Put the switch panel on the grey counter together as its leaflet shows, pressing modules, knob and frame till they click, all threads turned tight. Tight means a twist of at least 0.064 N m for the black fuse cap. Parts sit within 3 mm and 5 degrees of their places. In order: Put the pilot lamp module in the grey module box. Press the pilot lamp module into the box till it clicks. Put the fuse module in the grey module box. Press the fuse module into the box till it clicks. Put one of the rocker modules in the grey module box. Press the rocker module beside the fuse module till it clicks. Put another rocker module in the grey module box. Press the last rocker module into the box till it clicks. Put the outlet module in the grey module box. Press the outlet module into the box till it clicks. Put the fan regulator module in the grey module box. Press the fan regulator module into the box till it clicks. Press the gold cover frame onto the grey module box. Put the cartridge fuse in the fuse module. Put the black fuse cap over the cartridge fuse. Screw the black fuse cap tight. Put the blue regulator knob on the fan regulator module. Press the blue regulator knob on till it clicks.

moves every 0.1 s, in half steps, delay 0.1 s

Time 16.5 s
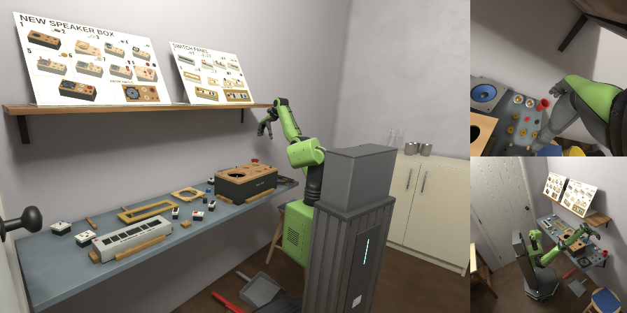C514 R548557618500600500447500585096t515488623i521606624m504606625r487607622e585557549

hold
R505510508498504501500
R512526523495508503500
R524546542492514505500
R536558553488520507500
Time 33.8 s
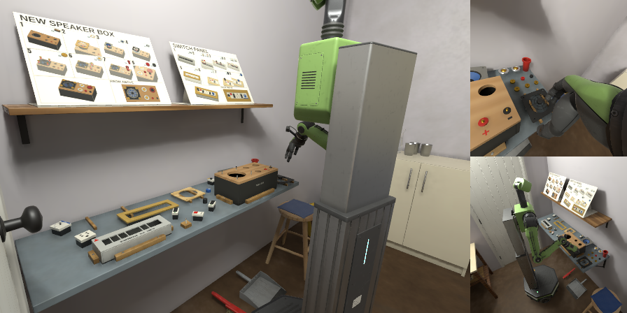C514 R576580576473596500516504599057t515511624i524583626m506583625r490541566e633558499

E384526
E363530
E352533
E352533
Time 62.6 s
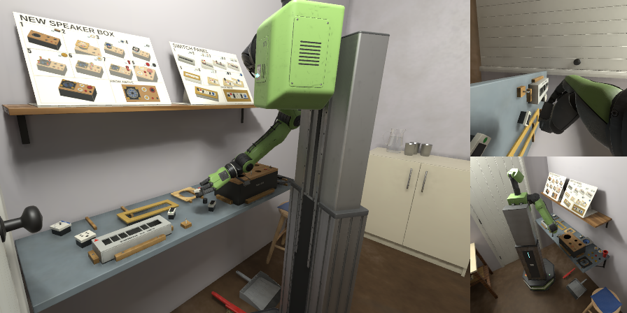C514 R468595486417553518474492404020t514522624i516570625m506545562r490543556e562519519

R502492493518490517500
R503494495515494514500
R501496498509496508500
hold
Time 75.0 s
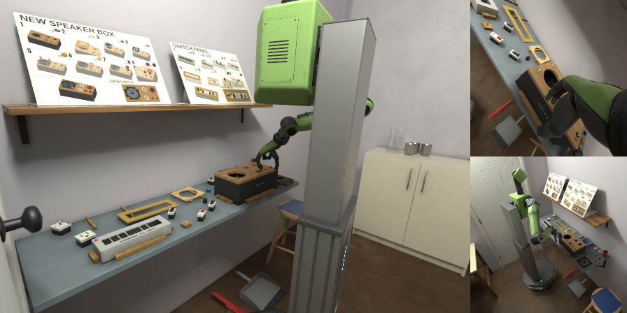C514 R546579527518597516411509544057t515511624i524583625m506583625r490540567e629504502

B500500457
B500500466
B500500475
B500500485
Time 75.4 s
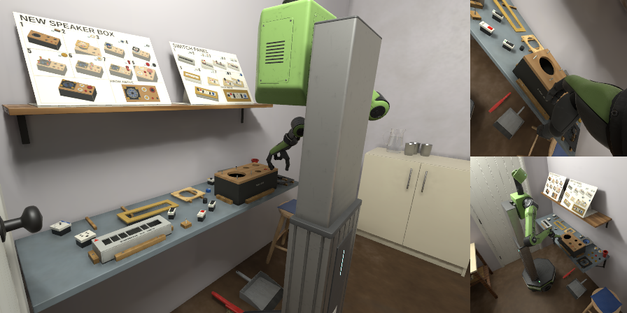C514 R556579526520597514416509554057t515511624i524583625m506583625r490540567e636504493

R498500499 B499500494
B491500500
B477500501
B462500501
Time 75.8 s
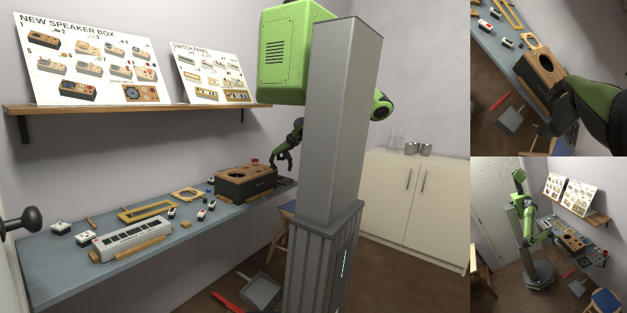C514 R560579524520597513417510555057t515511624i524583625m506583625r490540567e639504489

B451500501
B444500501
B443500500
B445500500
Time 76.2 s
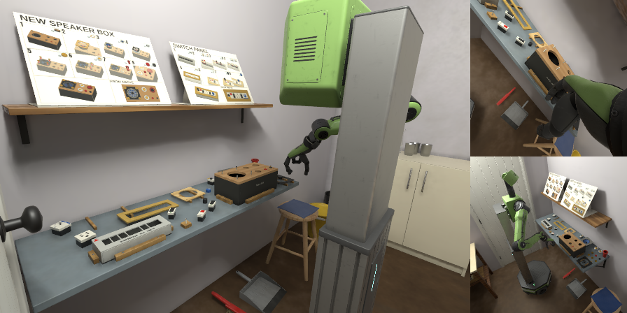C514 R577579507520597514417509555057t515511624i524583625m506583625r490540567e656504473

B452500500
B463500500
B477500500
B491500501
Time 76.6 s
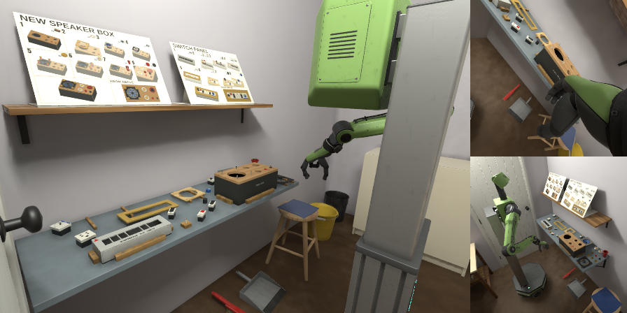C514 R589579496520597514417509555057t515511624i524583625m506583625r490540567e667505463

B499500506
B501500514
B501500524
B500500533
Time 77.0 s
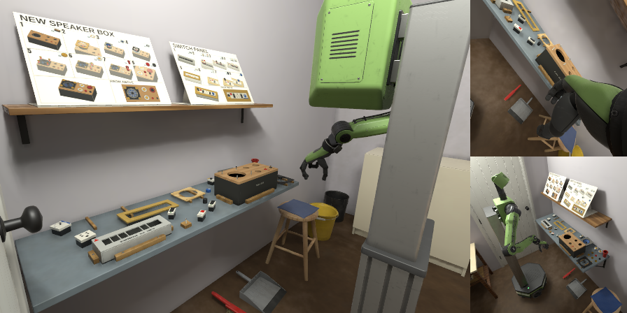C514 R585579497519597515415509551057t515511624i524583625m506583625r490540567e666505465

B500500541
R498500499 B500500548
B500500556
B500500562
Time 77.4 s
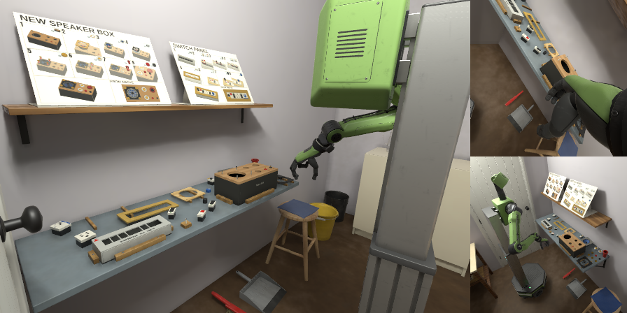C514 R572579496517597517408509539057t515511624i524583625m506583625r490540567e656505476

B500500568
B500500572
B500500577
B500500579
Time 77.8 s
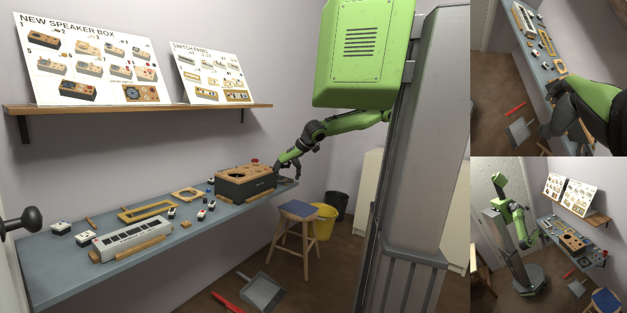C514 R552579492513597521402509518057t515511624i524583625m506583625r490540567e639505491

B500500581
B500500583
B500500582
B500500581
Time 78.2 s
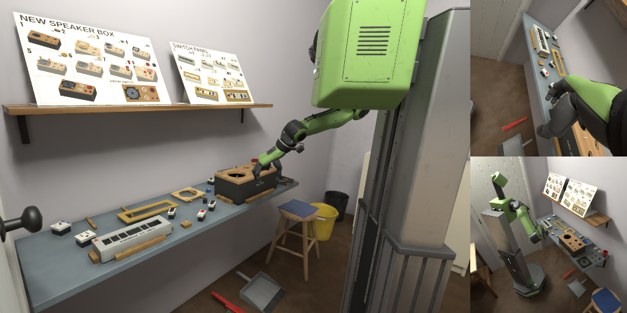C514 R534579484508597523400509497057t515511624i524583625m506583625r490540567e621505500

R499500498 B500500579
B500500576
B500500572
B500500567
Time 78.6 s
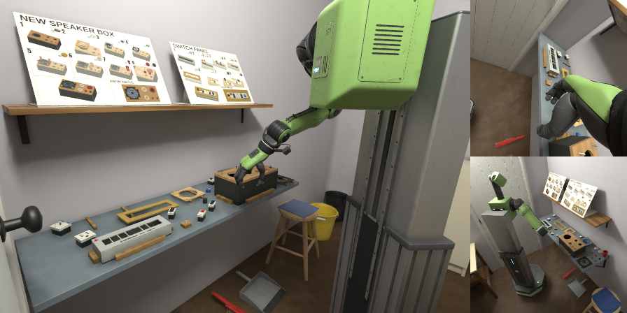C514 R514579469502597524405509471057t515511624i524583625m506583625r490540567e591505508

B500500562
B500500554
B500500548
B500500540
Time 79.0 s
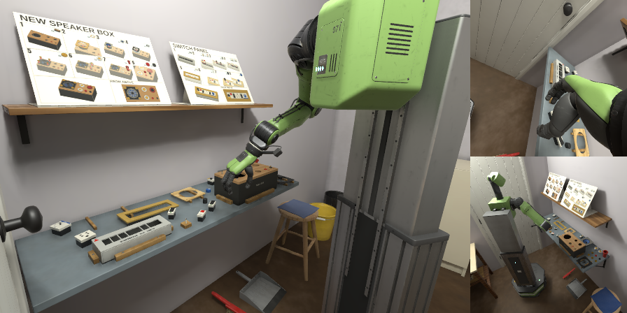C514 R504579457498597524411509455057t515511624i524583625m506583625r490540567e573505508

B500500531
B500500522
R500500502 B500500514
hold
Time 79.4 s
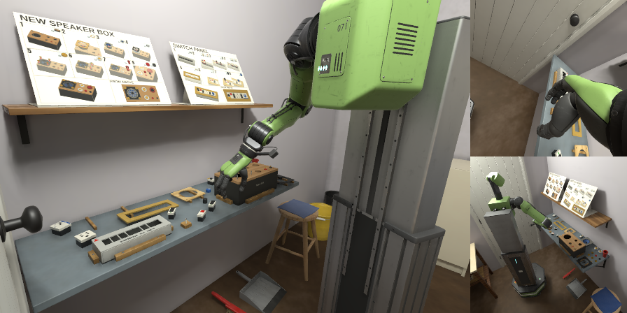C514 R500579451496597524415509449057t515511624i524583625m506583625r490540567e565505507

hold
R500500500500502500500 B500500500
R493506507500508500500
R486510513500516498500
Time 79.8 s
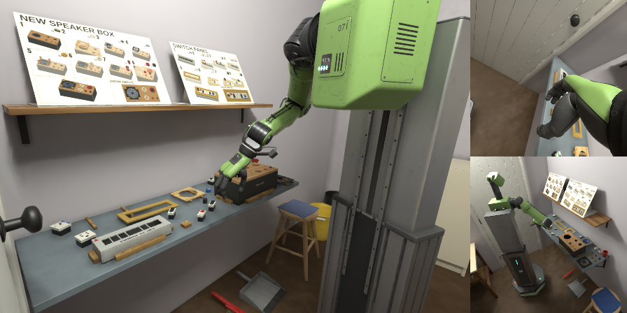C514 R499579452497597524413509451057t515511624i524583625m506583625r490540567e565505507

R480516522500524498500
R476520527500530498500
R474520527500534498500
R474520527500534498500
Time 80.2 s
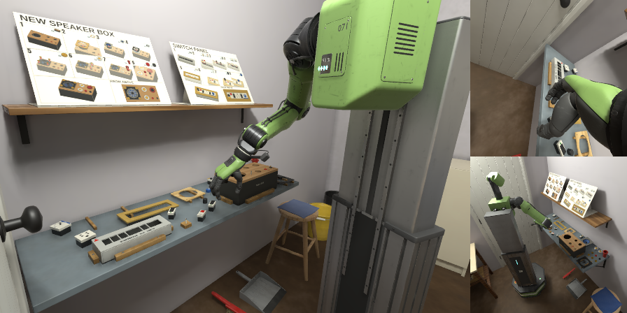C514 R495583456503597524406511467057t515511624i524583625m506583625r490540567e564507506

R474518527500534498500
R474516525500534500500
R476516525498534500500
R476516525498534500500
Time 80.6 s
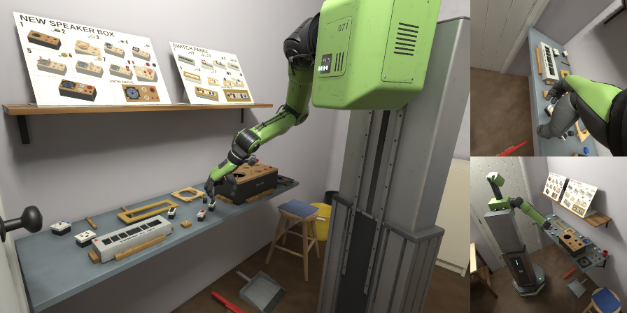C514 R490587462510597520401511495057t515511624i524583625m506583625r490540567e561513502

R478514526498534500500
R478514524498534500500
R478514524498534502500
R480512522498534502500
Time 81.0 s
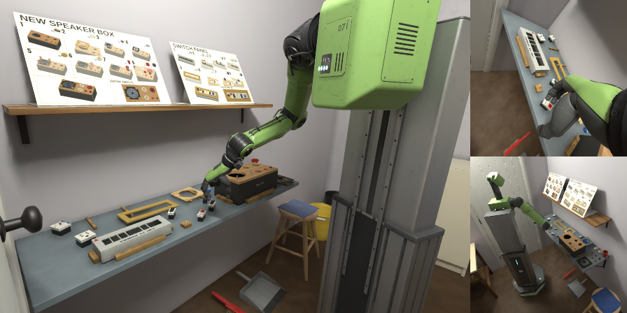C514 R486591467514598516402511518057t515511624i524583625m506583625r490540567e559517500

R480512522498534502500
R480510522498534502500
R481510522498534502500
R483510521498534502500
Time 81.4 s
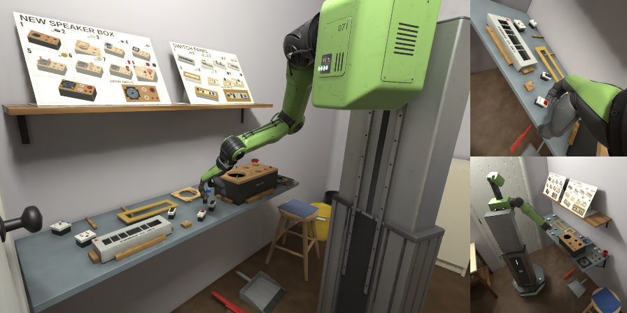C514 R482594472516598510411510545057t515511624i524583625m506583625r490540567e555522496

R483510519499532504500
R483508517499532504500
R485508519499534504500
R485508519499534504500
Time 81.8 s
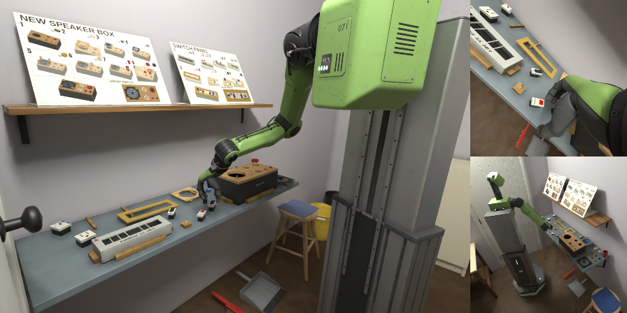C514 R478596476515599505425508566057t515511624i524583625m506583625r490540567e552525493

R487508517499534504500
R488508514501534504500
R486508515501534504500
R486506515501532504500
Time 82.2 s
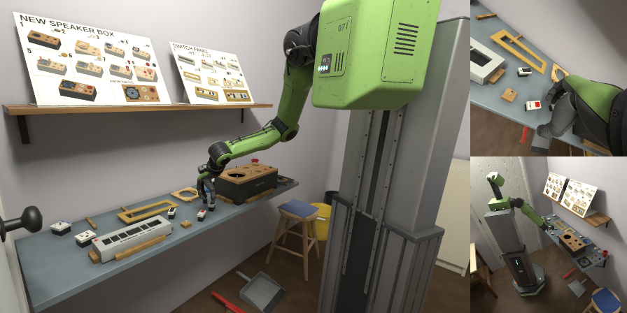C514 R476598478513599501442507581057t515511624i524583625m506583625r490540567e549527490

R490506512501532504500
R490506510501534506500
R490506510501534506500
R492504510501534506500
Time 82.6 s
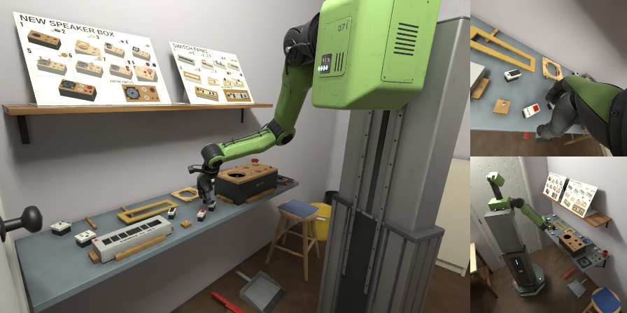C514 R473600481509600498467505594057t515511624i524583625m506583625r490540567e544531486

R492504510501534506500
R491504508503534504500
R493504505503532504500
R493502505503532506500
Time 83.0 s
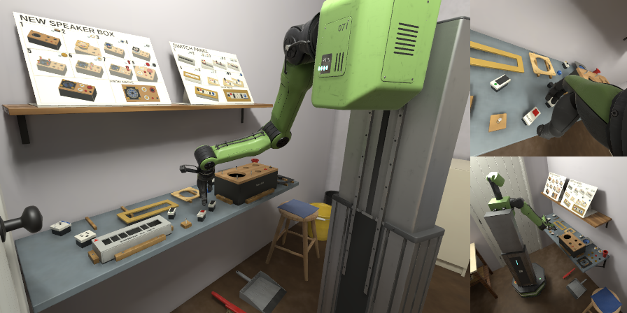C514 R471601483505600497491503600057t515511624i524583625m506583625r490540567e539533482

R493502505503534506500
R494502503503534504500
R496502501503528504500
R498500500503520504500
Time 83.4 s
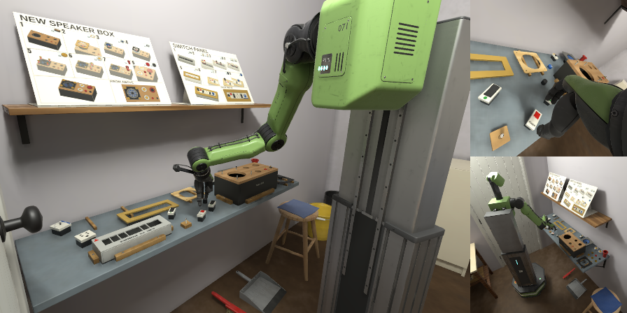C514 R469601483501600499515501599057t515511624i524583625m506583625r490540567e535535478

hold
hold
hold
R498502500500504500500
R498506500500506500500
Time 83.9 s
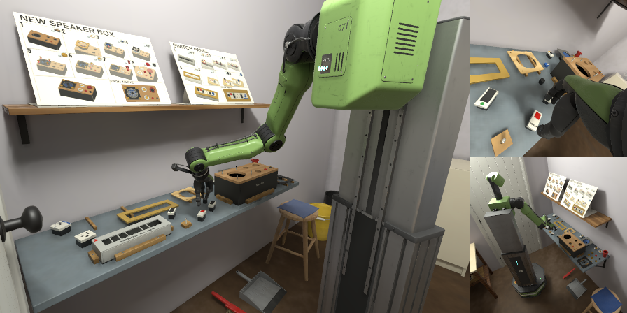C514 R469601483500600500520500598057t515511624i524583625m506583625r490540567e534535477

hold
hold
hold
R500504500
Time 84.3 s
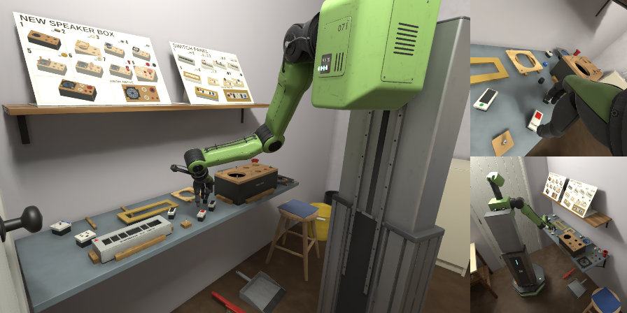C514 R469602483500600500522500598057t515511624i524583625m506583625r490540567e533535476

R500518500e498518500
R500534500e498536500
R500546500e498544498
R500550500e497544496
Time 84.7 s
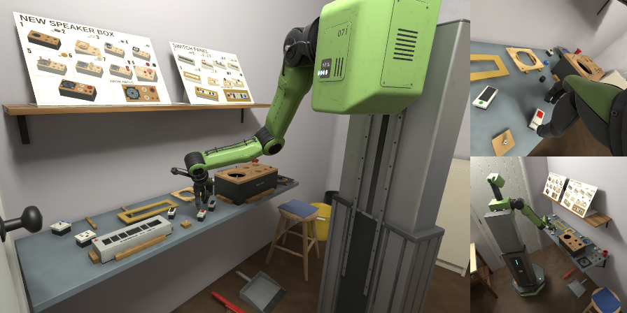C514 R469606483500600500522500598057t515511624i524583625m506583625r490540567e533539476

R500546498e498544498
R500536498e498544500
R500520498e498528502
hold
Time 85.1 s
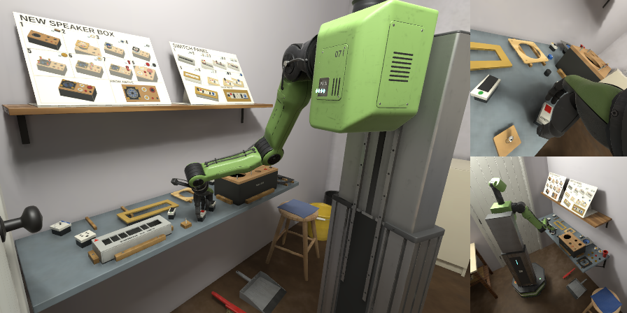C514 R469616483500600500522500598057t515511624i524583625m506583625r490540567e533549476

hold
hold
hold
R500500500t500501500i500499500m500499500
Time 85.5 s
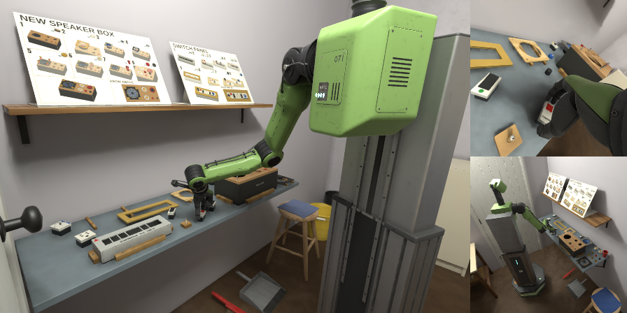C514 R469617483500600500522500598057t515511624i524583625m506583625r490540567e533550476

Rt500510500i500491500m500491500
Rt500512500i500488500m500488500
Rt500507500i500497500m500497500r500500499
Rt501521495i499492498m500492497r500500497
Rt503537488i498483496m499484494
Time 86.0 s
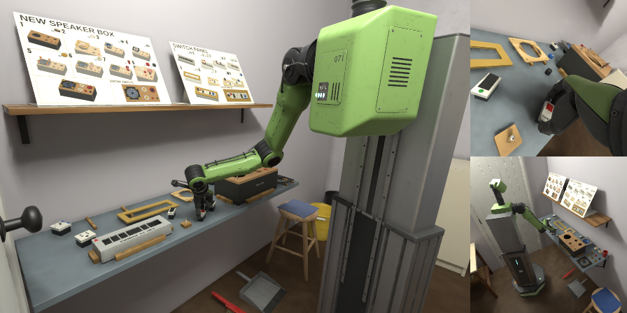C514 R469617483500600500522500598042t515518624i524576626m506576626r490540566e533550476

Rt504542483i498478494m499479492r500500497
Rt504540484r500500497
Rt504541484i498476494m500477492r500500497
Rt504538485i498477494m500478492r500500497
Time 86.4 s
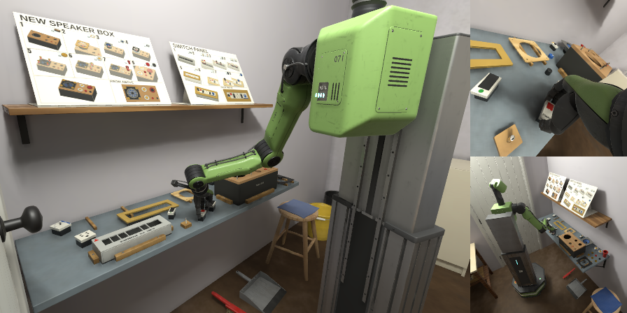C514 R469617483500600500522500598038t515522624i524575625m506575625r490540562e533550476

Rt503535488i498479495m499480494r500500497
Rt503530491i498484497m499485496r500501497
R500494500t502525493i498487497m499487496
R500482500t502522495i499488498m500489497r500501498e498484500
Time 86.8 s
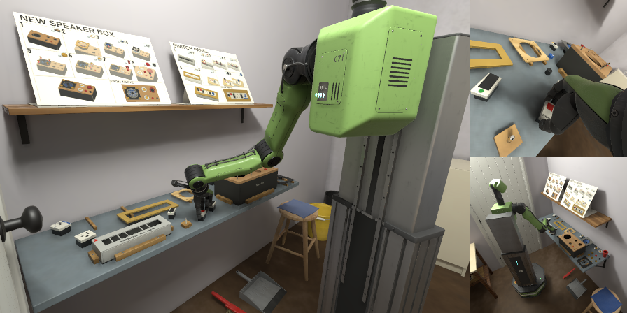C514 R469617483500600500522500598039t515521624i524575625m506575625r490541558e533550476

R500466500t501519495i499489498r500501499e498466498
R500454500m500490497r500501499e500456500
R502446500t502521495i499489498m500489497r500501499e500454502
R502446500t502526493i499486497m500487496e501454504
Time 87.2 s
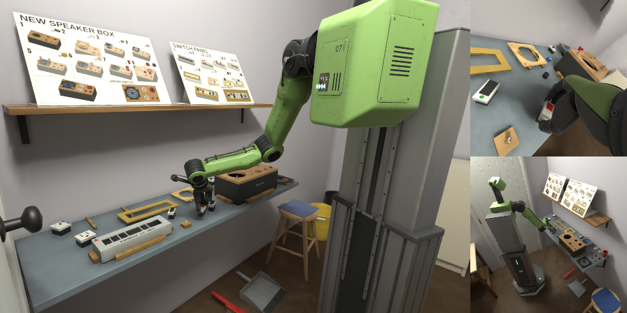C514 R469609483500600500522500598040t515520624i524575625m506575625r490542556e533541477

R500450502t503530491i498484496m499485495e498456502
R500454502e498456500
R500458500e498456498
R500466500t503531490m500485495e497458496
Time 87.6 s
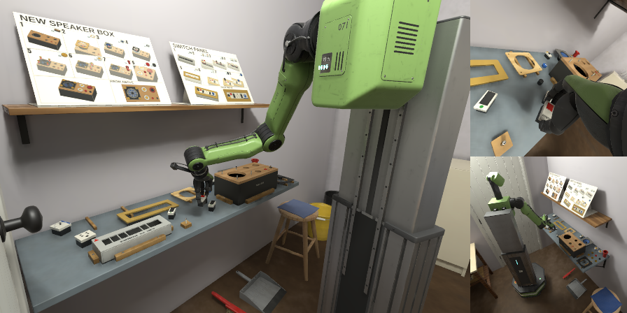C514 R469598483500600501522500598039t515520624i523574625m506574625r490543556e533531477

R500480500e499472496
hold
hold
Rt502529492m500485496
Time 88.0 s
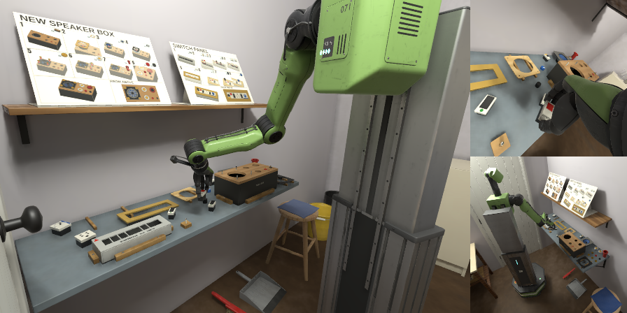C514 R469594483500600500522500598039t515520624i523574625m506574625r490543556e533527476

hold
Rt502528492i499485497m500486496
Rt502527492i499486497m499487496 B500500504
Rt502525493i499487497m499488496 B500500515
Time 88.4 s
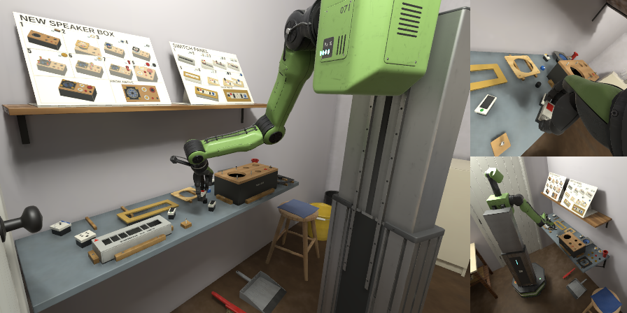C514 R469594483500600500522500598039t515520624i523574625m507574625r490543556e533527476

Ri499488498 B500500532
B500500548
R497498496 B500500559
B500500566
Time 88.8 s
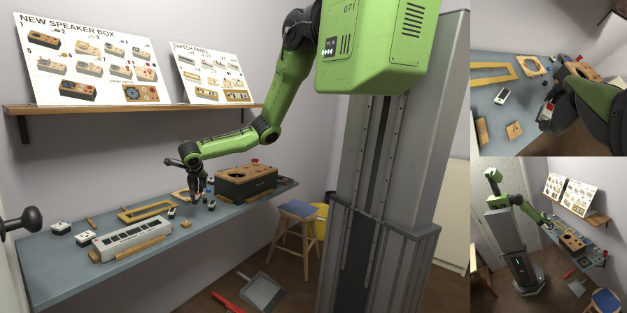C514 R461594471500600500511500599039t515520624i524575625m506575625r490543556e524527469

Rt502526493i499486497m500487496 B500500569
B500500568
B500500562
B500500552
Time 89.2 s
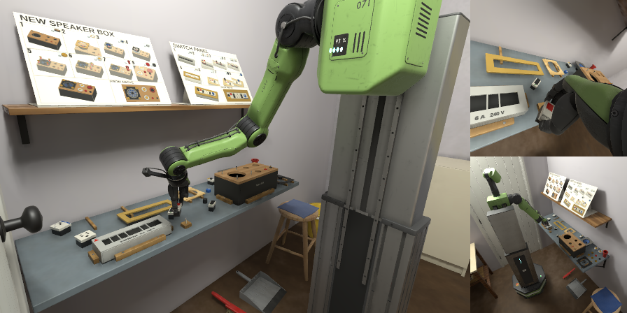C514 R449594445500600500491500600039t515520624i524575625m506575625r490543556e511527456

B500500538
B500500522
R502500502
hold
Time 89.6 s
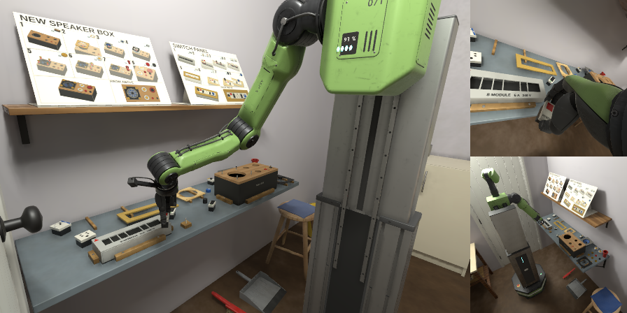C514 R446594432500600500481500598039t515520624i524574625m506575625r490543556e508527451

hold
hold
hold
R482500496498492500500
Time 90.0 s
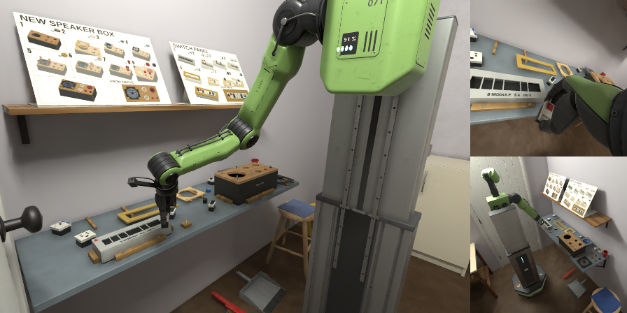C514 R446594432500600500481500598039t515520624i524574625m506575625r490543556e508527451

R463500493496484499500
R440498492496476499500
R428498491496470499500
R426494491498468500500
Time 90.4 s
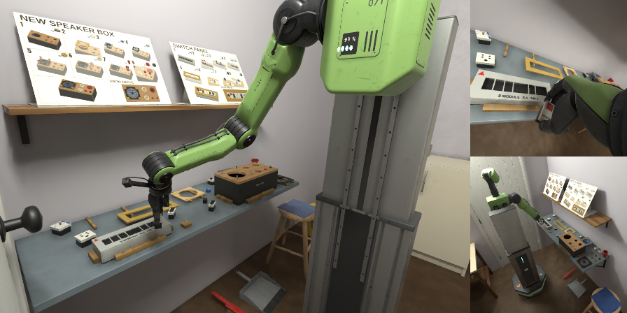C514 R436594431501600498468502595039t515520624i524574625m506575625r490543556e502526449

R428492493498468500500
R427488497500468502500
R427486497500468502500
R429482497501468502500
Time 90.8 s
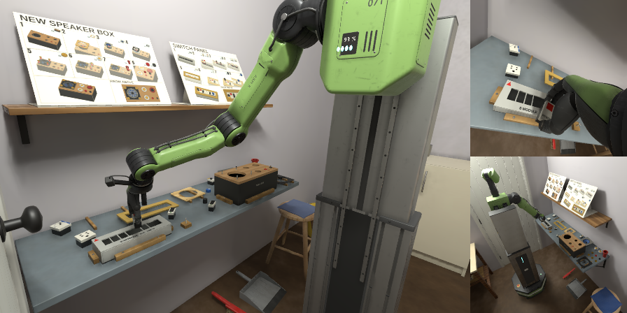C514 R420593429502600497446503584039t515520624i524574625m506575625r490543556e495523445

R432480500503470505500
R444482503503474505500
R460486505503482503500
R479490503501490502500
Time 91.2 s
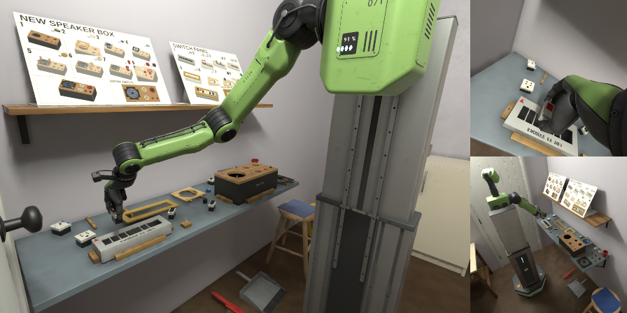C514 R408589429501600499431501572039t515520624i524574625m506575625r490543556e490520444

R493496502
hold
hold
hold
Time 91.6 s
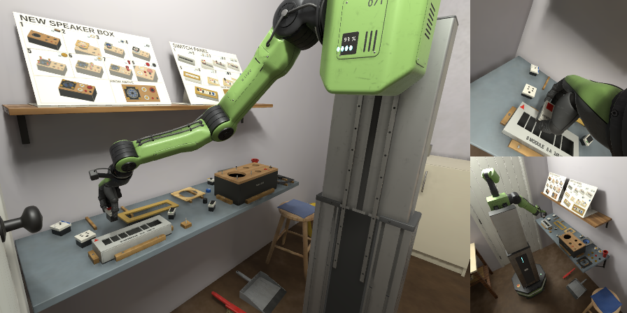C514 R405588430500600500428500569039t515520624i524574625m506575625r490543556e489519443

hold
R502498499
R503498497500498502500
R502498499
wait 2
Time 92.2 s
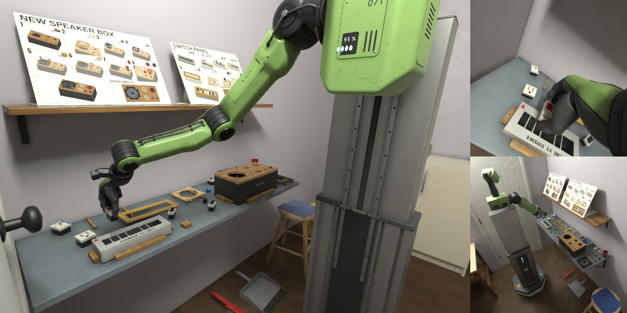C514 R405588430499600499427499568039t515520624i524574625m506575625r490543556e489519444

hold
hold
hold
R500500498
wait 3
R500504498
R500516498e500518500
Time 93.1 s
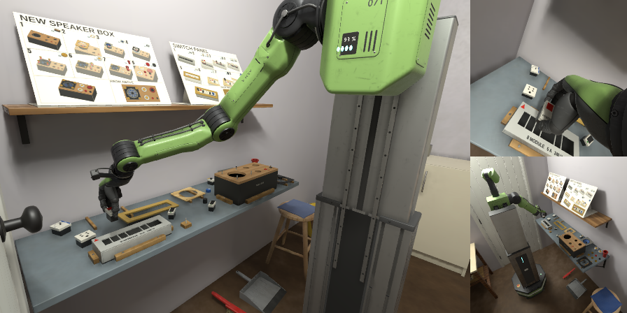C514 R405588429499600499427500569039t515520624i524574625m506575625r490543556e489520444

R500532500e501536502
R500546500e500546500
R500552500e501546496
R500552498e501546496
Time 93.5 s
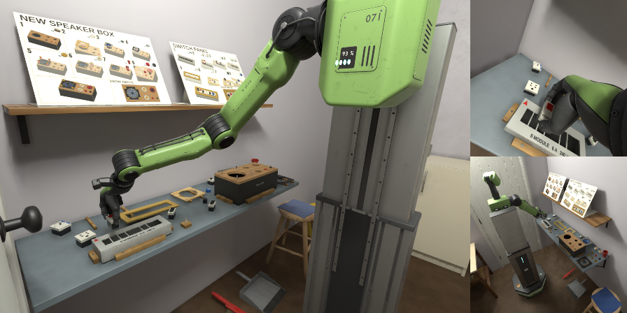C514 R405598429499600499427500569039t515520624i524574625m506575625r490543556e489528444

R500544498e500544500
R500528498e501536504
hold
hold
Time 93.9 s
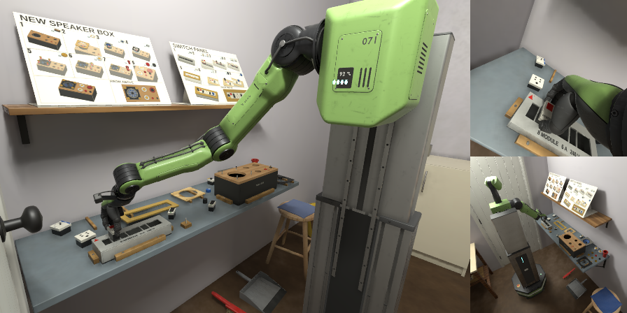C514 R405604429499600499427500568039t515520624i524574625m506575625r490543556e489535444

hold
hold
hold
R500498500
R500494502500502502500
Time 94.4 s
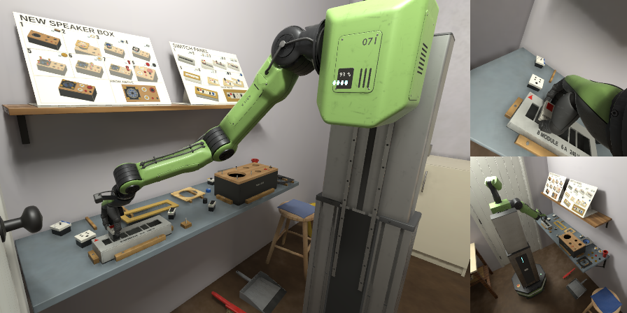C514 R405604429499600499427500569039t515520624i524574625m506575625r490543556e489536444

hold
R500498500500500500500t503526493
hold
hold
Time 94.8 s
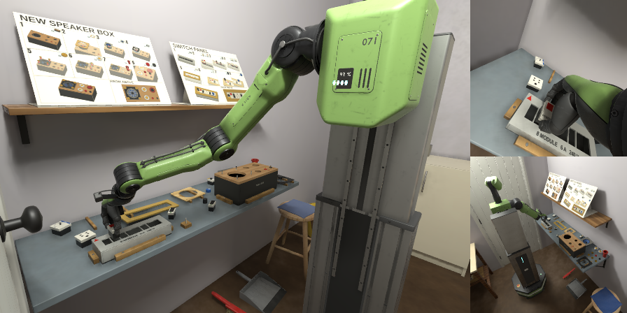C514 R405603430498600499428499569039t516520624i524575625m506574625r490543556e489535445

R500504498
R500512500e500514500
R502520500e501524502
R502520500e501522502
